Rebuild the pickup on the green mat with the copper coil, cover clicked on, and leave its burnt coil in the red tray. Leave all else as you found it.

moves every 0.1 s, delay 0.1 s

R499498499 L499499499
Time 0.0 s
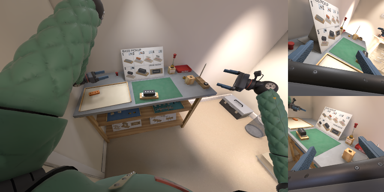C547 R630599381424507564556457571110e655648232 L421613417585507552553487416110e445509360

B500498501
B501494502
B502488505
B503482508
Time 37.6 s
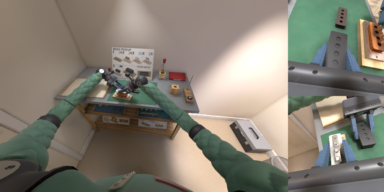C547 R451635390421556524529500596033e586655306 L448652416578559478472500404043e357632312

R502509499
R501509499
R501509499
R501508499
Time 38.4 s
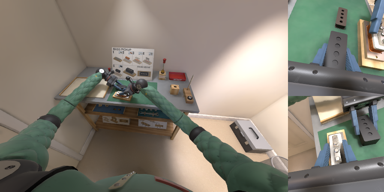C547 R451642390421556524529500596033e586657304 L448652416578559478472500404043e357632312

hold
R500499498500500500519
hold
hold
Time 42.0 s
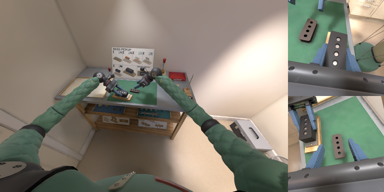C547 R482636406429567521529500596062e604645310 L455644389577559477472500404043e345632297

L500507499
L500510499
L501510499
L501509499
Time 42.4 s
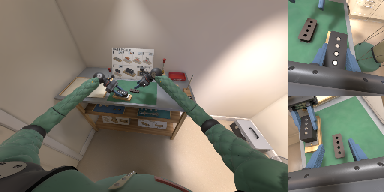C547 R482636406429567521529500596062e603645311 L455645390578558477471500404043e345633298

L501505499500499501500
L501501499
L501497499
L501493499
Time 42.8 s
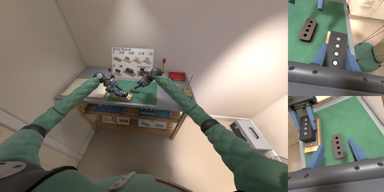C547 R482636407429567521529500596062e603645311 L455644390578558477471500404043e345632297

hold
L501493498
hold
hold
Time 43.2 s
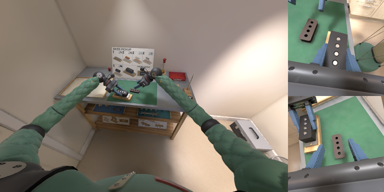C547 R482636406429567521529500596062e604645310 L456643389577559478472500404043e345632297

hold
L500498499
R499502499
R494511501 L500499499
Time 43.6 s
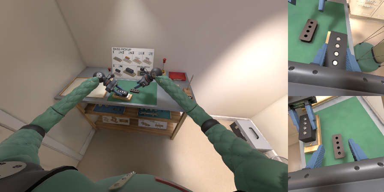C547 R482636406429567521529500596062e604645310 L455643389577559478472500404043e345632297

R489521502 L501501499
R487527502 L501503499
R489526502 L500502499
R493522501
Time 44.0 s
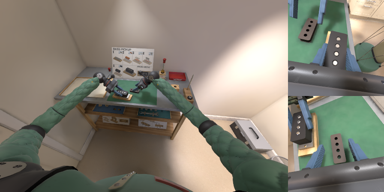C547 R477645407429567521529500596062e601647309 L455644389578558477472500404043e345632297

R497516500
R499508499
hold
hold
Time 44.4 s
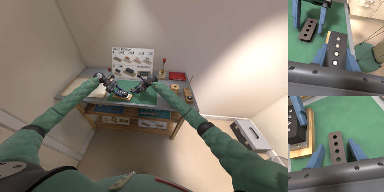C547 R476651408429567521529500596062e599649308 L455644389578559478472500404043e345632297

R501498499500500500460 L501500499500500501533
R501498499500500500460
R501498499500500500460
R501498499501500500460
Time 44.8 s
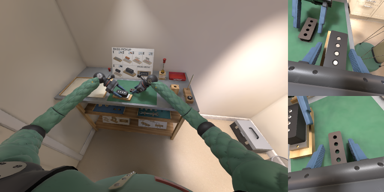C547 R476651408429567521529500596049e599649308 L455645389578559477472500404076e345632297

R501498499501500500461
hold
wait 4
R504484500500501500500 L495488500
R508469501500502500500e498492509 L489476502
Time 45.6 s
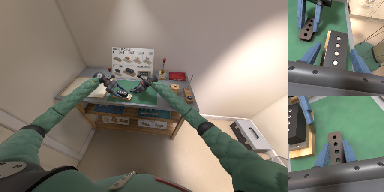C547 R476651408429567521529500596033e599649308 L455645389577559477472500404076e345632297

R511453503500503500500 L482464504
R513446503500504500500 L477458505
R517443505500504500500 L472456506
R523447507500505500500 L470460507
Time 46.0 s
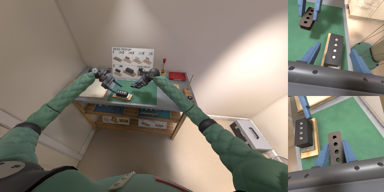C547 R480635409430567524533500594033e601644312 L448632391577559478472500404076e341626298

R534458511500506501500 L475467506
R546470515500508501500e518488501 L480474505
R553482516500508501500e521493495 L490485502
R555489517500508500500e523494492 L497494500
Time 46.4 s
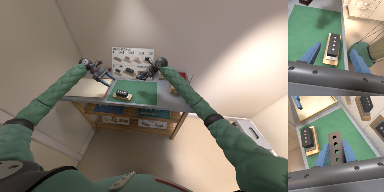C547 R493617414432567530541500591033e609636315 L437618394577559478472500404076e337619299

R556493518500508500500e523494492
R557493519500509500500e522493492
R556494518500509500500e521493492
R556493518501508500500e520492492
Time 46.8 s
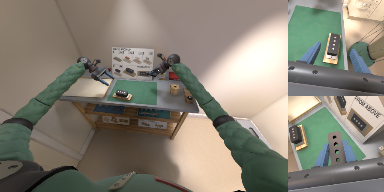C547 R516614421436567538552501586033e620634310 L436617395577559477472500404076e336618299

R557493518501508500500e519492493
R556494517500508500500e517492494
R556493518500509500500e516491495
R556494519500509500500e514491496
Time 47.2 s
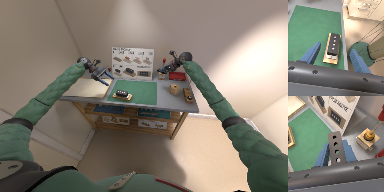C547 R540612429441567546562500579033e630631305 L436617395577559477472500404076e336618299

R555497520500509500500e511492497
R554503523500509500500
R550510527501509499500
R546517531501509499500
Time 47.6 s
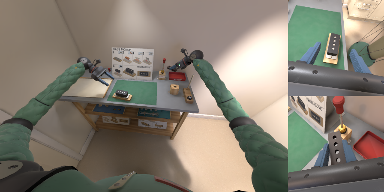C547 R563612438447567553571501570033e636627302 L436617395577559477472500404076e336618299

R539524534500509500500
R533530536500508500500
R526535537500507500500
R520536536501507500500
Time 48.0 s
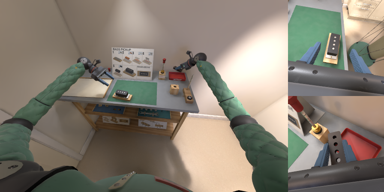C547 R580622452454567558579501561033e635626304 L436618395577559477472500404076e336618299

R516533531501506500500e476504517
R512525523501505499500e478503516
R507513512
R502503503
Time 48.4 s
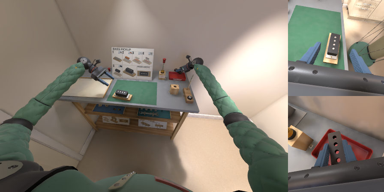C547 R587636465459567562584500555033e629627308 L436617394577559477472500404076e336618298

hold
hold
hold
hold
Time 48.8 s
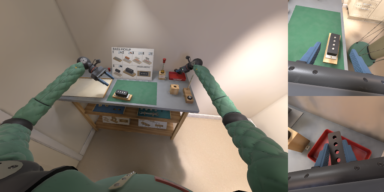C547 R588637466460567563584500554033e628627309 L436617394577559477472500404076e336618299

R500499500
hold
hold
hold
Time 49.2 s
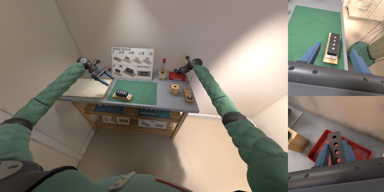C547 R588637466460567563584500554033e628627309 L436617394577559477472500404076e336618298

R501512495500501500500
R501524493499502500500
R501527493
R501520496 L501498499
R501516496500501500500
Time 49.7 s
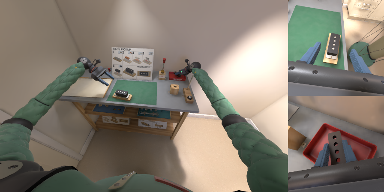C547 R588645465461568563585500553033e628630307 L436617394577559477472500404076e336618299

R500513497500501500519
R501506498
hold
R501499499
